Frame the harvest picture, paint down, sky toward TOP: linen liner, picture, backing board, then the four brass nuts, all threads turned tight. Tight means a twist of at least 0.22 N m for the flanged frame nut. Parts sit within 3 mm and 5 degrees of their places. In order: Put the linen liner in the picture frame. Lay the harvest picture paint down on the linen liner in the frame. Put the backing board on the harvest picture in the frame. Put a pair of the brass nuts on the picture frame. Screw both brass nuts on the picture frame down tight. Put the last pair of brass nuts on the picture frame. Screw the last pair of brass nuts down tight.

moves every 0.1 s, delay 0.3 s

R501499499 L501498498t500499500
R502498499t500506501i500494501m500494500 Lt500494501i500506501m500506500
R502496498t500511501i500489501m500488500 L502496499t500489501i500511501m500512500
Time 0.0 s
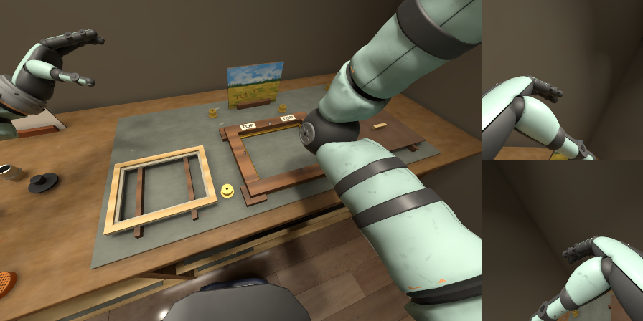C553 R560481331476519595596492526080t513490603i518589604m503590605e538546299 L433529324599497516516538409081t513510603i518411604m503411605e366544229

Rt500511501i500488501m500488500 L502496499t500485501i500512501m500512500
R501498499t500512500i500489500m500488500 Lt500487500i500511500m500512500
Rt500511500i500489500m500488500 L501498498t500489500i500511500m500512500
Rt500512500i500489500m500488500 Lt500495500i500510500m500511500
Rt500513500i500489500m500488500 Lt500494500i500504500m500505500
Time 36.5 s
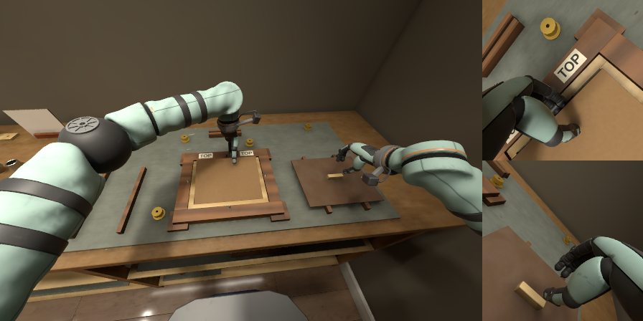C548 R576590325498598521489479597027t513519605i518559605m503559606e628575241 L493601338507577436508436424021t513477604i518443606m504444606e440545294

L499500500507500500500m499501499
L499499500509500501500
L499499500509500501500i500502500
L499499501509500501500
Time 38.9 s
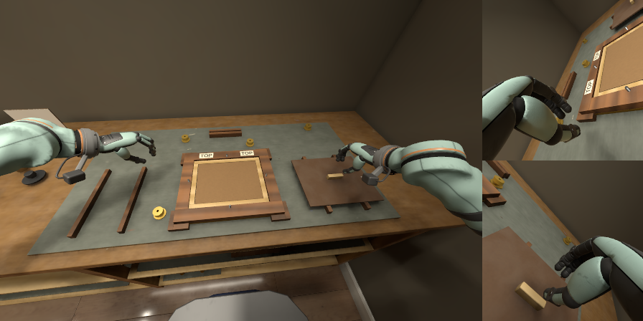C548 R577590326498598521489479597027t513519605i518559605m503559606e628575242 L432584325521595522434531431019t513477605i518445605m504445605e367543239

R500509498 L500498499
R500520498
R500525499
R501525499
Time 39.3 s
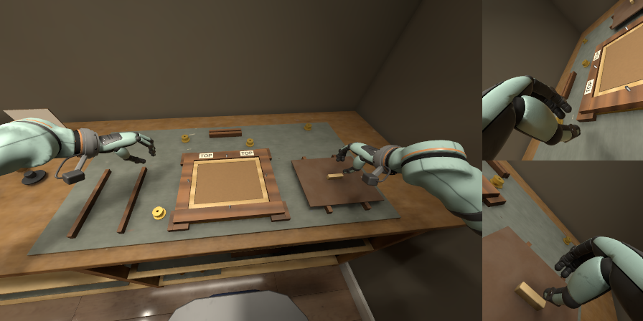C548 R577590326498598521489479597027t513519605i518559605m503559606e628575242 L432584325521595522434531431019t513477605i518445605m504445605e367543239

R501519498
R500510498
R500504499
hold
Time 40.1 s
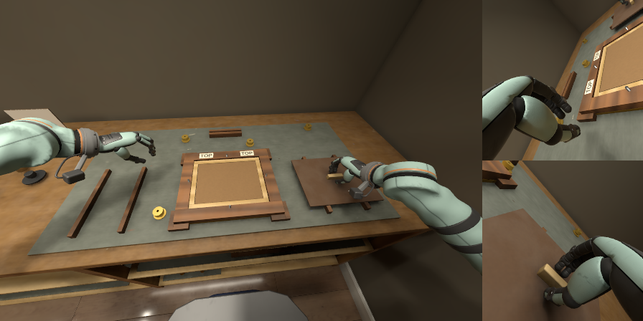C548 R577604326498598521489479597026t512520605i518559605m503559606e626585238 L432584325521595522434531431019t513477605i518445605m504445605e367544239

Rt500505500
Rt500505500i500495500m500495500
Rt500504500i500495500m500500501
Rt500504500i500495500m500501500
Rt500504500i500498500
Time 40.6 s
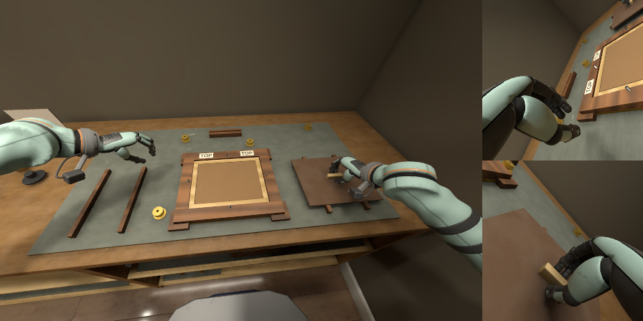C548 R577604325498598521489479597017t513525605i518555605m503554605e626584237 L432584325521595522434531431019t513477605i518445605m504445605e367544239

Rt500505500i499500500
Rt500501500i500498500m500499500
Rt501506498i499493498m500497499
Rt501513495i499488496m500494498
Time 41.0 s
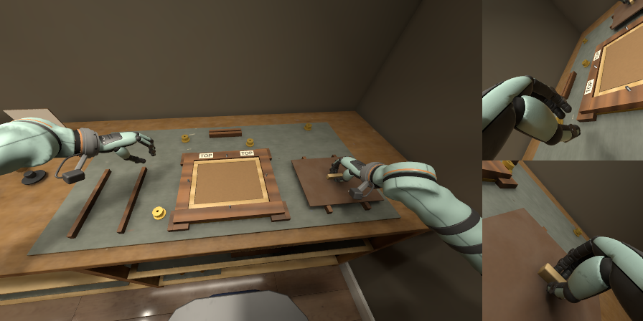C548 R577604325498598521489479597011t513530605i518552606m503555605e625585237 L432584325521595522434531431019t513477605i518445605m504445605e367543239

Rt502518492i499486494m500494497
R500496499t502517493m500495498e498503502
R499486499t502517493i500486495
R494475499
R474472498
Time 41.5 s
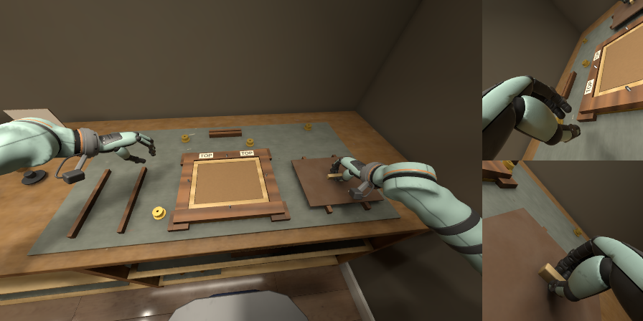C548 R577604325498598521489479597007t513531604i517550605m503552604e625585237 L432584325521595522434531431019t513477605i518445605m504445605e367543239

R453475498499500501500
R441484498e481497557
R436493497499500501500e469508560
R434497497499500501500e459512560
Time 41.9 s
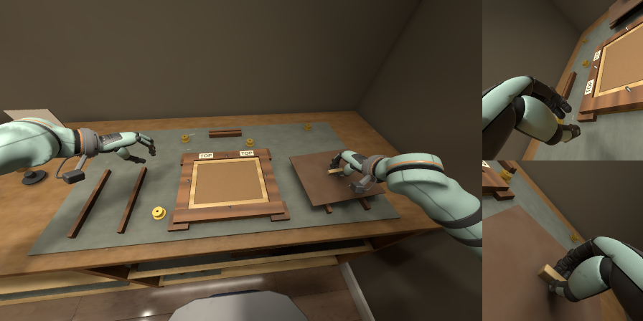C548 R569595325498598520489479597007t512531604i519549605m503552604e625579249 L432584325521595522434531431019t513477605i518445605m504445605e367544239

R434497497499500501500e450512557
R434497496499499501500e444510552
R434497496499499501500e440507545
R434497497499500502500e437504538
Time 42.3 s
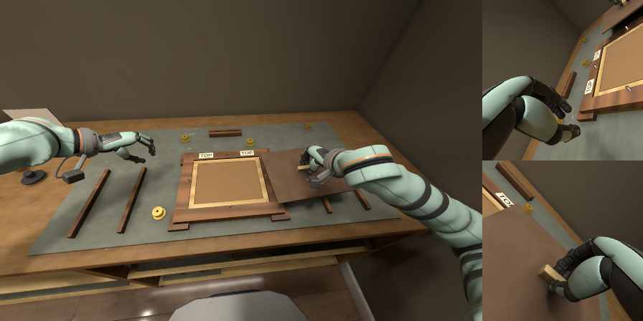C548 R541593324497598519490481598007t512531604i519549605m503552604e608583274 L432584325521595522434531431019t513477605i518445605m504445605e367543239

R435496496499500502500e437501531
R440497496499499501500e440499523
R446497497499499501500
R460498497
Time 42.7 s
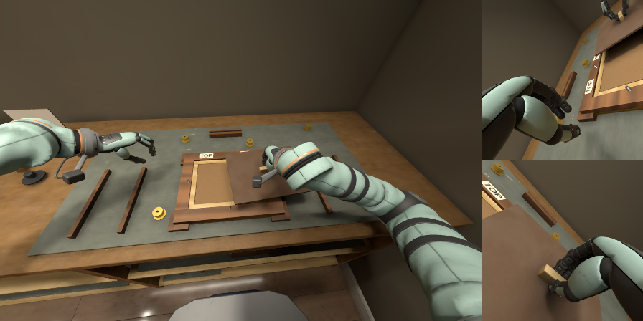C548 R512593323496598517490483598007t512531604i519549605m503552604e581585292 L432584325521595522434531431019t513477605i518445605m504445605e367543239

R475498497499500501500
R489498498t504518493
hold
hold
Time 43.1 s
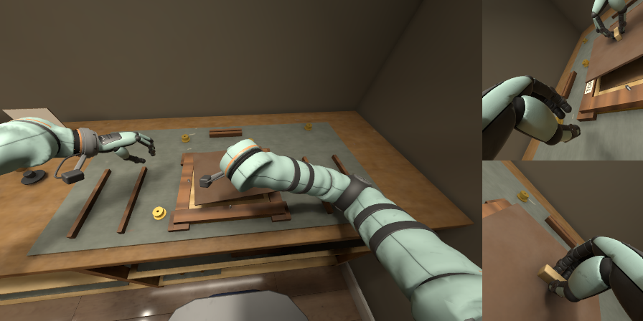C548 R491592322496599516489484598007t512531604i519549605m503552604e563583297 L432584325521595522434531431019t513477605i518445605m504445605e368543238

R502498499500500501500
hold
hold
hold
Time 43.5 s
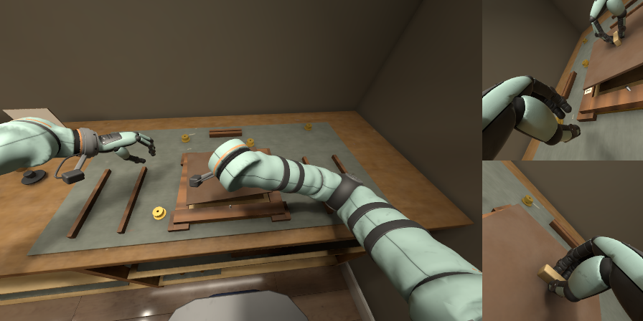C548 R489592322495599515489484598007t513531604i519549605m503552604e562583297 L432584325521595522434531431019t513477605i518445605m504445605e368543239

hold
R503498499
R504498499
hold
hold
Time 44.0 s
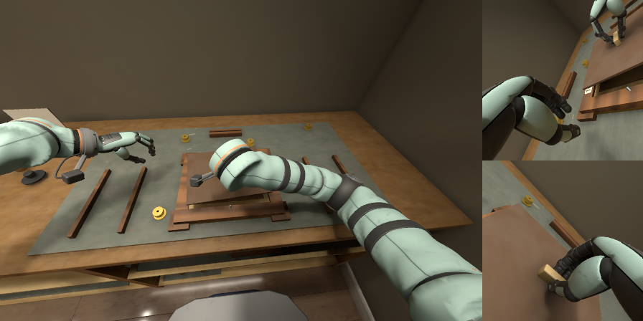C548 R489593322495599515489484598007t513531604i519549605m503552604e562583296 L432584325521595522434531431019t513477605i518445605m504445605e368543239

hold
R500502498499503500500
R500507499497505499500
R501511499496506499500
R501512499496506500500
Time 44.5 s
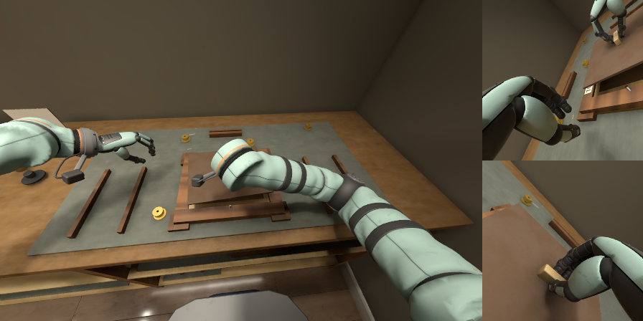C548 R490593322495599515490485598007t513531604i519549605m503552604e562584296 L432584325521595522434531431019t513477605i518445605m504445605e368543239

R501510499498504500500
R501506499
R503502500
R504500502
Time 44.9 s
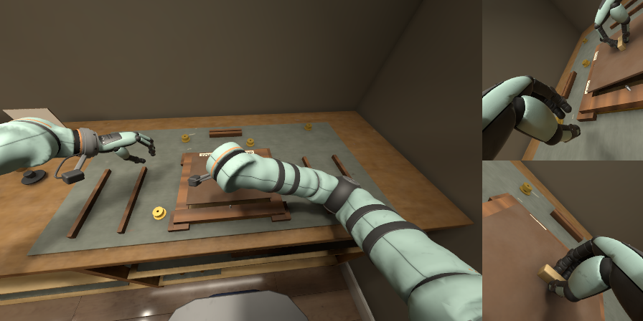C548 R489599322497599510498490600007t513531604i519549605m503552604e561586295 L432584325521595522434531431019t513477605i518445605m504445605e368543239

R503501501501500500500
R501502498503500499500
R501503498504500498500
R501503498503500498500
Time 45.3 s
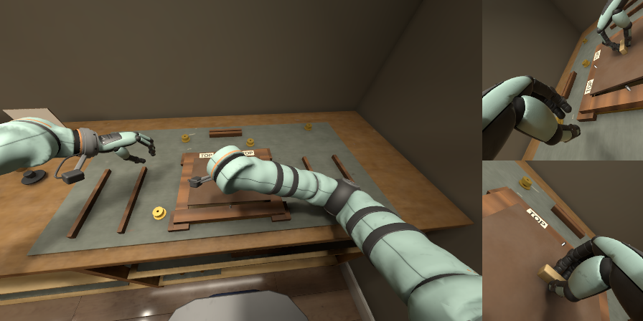C548 R490600323497599510499490599007t513530604i519549605m503551604e561587295 L432584325521595522434531431019t513477605i518445605m504445605e368543239

R500501498502500499500
R500500498
hold
hold
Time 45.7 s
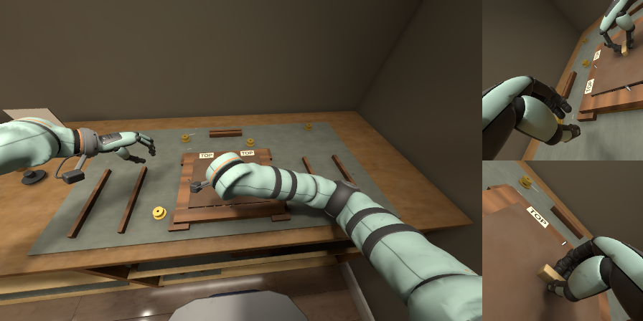C548 R490603322500599514499486599007t513530604i519549605m503551604e561588294 L432584325521595522434531431019t513477605i518445605m504445605e368543239

Rt502510497i499494498m500498500
Rt500501500i500500501m500499500
Rt500499500i500501500m500501500
Rt500498500i500501500m500502500
Ri500502499m500503499
Rt500498500i500503500m500503500
Rt500491499i500509499m500508500
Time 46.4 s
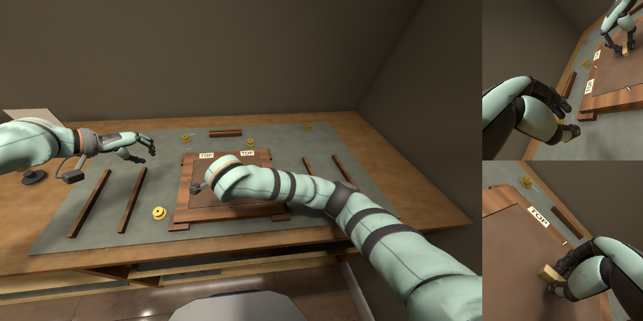C548 R490603322500599515498485599010t512528605i519550606m503552605e561588294 L432584325521595522434531431019t513477605i518445605m504445605e368543239

Rt500492500i499508500m500506501
Rm500504501
Rt500497500
R501490498t500497500
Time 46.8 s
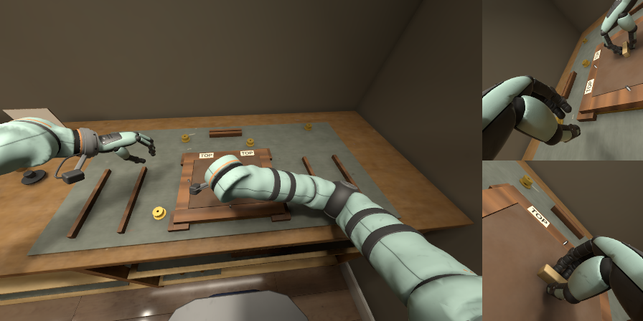C548 R490603322500599515498485599020t512524604i519556605m503558605e561588294 L432584325521595522434531431019t513477605i518445605m504445605e368543239

R501475499
R510465504501493500500t500499500e512478511
R526463512504482501500e543476507
R541469520506471503500e568489491
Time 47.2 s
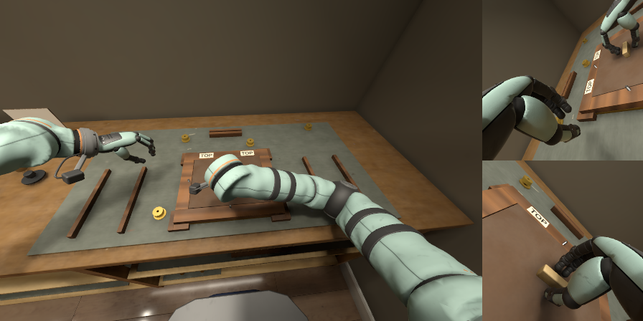C548 R490600322500599515499485599028t512519604i518560605m503560605e560586295 L432584325521595522434531431019t513477605i518445605m504445605e368543239

R551480525507463504500e581501473
R550488525509464504500e573503466
R540492521508471503500e552500470
R524495514506481502500e529499480
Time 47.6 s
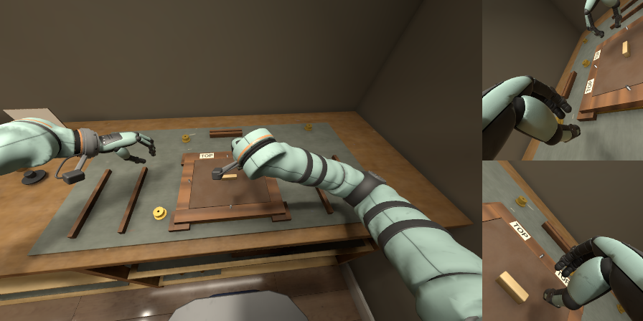C548 R502587329491598519468479592029t512519604i518560605m503560605e586581292 L432584325521595522434531431019t513477605i518445605m504445605e368543239

R509497506e511500491
Re501501498
R500499499
hold
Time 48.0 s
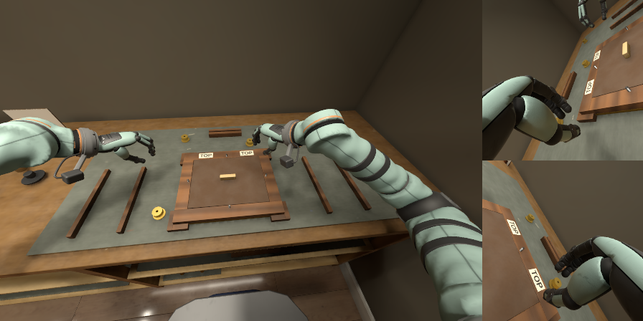C548 R516584337480595524438469572028t512519604i518560605m503560605e601580283 L432584325521595522434531431019t513477605i518445605m504445605e367543239

hold
hold
hold
hold
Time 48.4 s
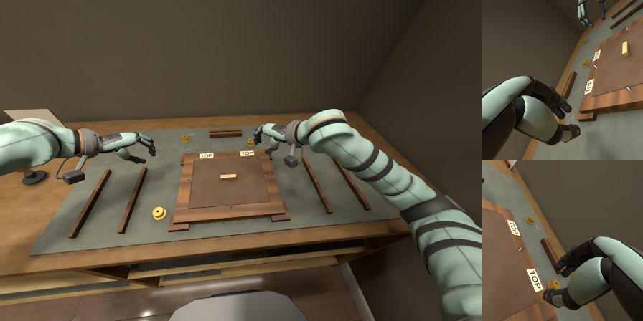C548 R516584337480595524438469572028t512519604i518560605m503560605e601580283 L432584325521595522434531431019t513477605i518445605m504445605e367543239

R500499499 Lt500501500i500498501
Lt500508501i501490502m500495501
Lt500520501i501481502m500483502
Lt500529499i502472499m501474501
Lt500527497i502475497m501474500
Lm501480498
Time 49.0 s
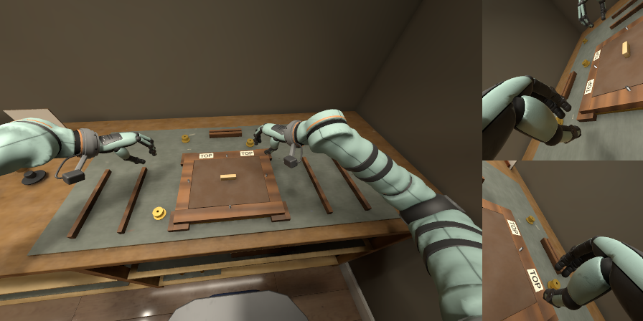C548 R516584337480595524438469572028t512519604i518560605m503560605e601580283 L432584325521595522434531431033t512483606i518436607m504440606e367543239

hold
hold
Li500499500
hold
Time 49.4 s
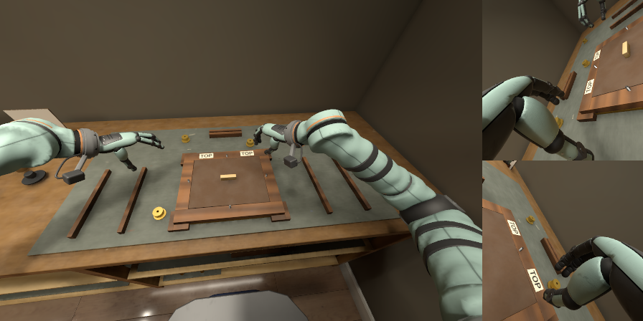C548 R516584337480595524438469572028t512519604i518560605m503560605e601580283 L432584325521595522434531431081t512508603i520412605m505414606e367543239

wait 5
Rt500497501i500504501m501501500
Rt500488502i501513502m501509501
Rt500478500i501523500m501519501
Rt501475498i502524498m502526500
Rt501481498i501515498m502522499
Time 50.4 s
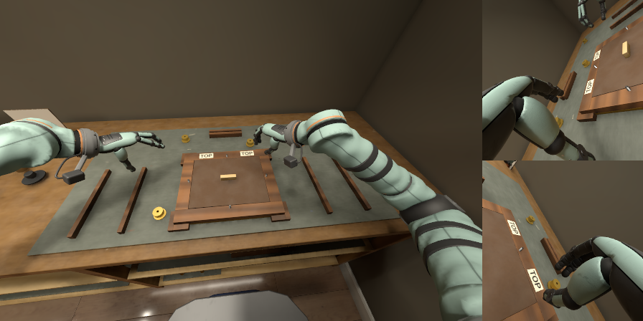C548 R516584337480595524438469572031t512517605i518562606m503561605e601580283 L432584325521595522434531431081t512510603i520411604m505411605e367543239

Ri501509498
hold
hold
hold
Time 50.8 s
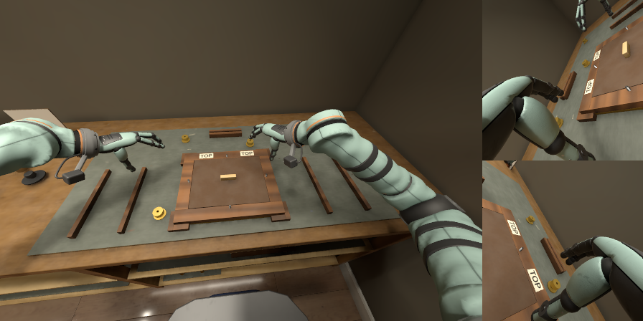C548 R516584337480595524438469572080t513491604i520587605m506588606e601580283 L432584325521595522434531431081t512510603i520411604m505411605e367543239

hold
hold
Rt500499500
hold
hold
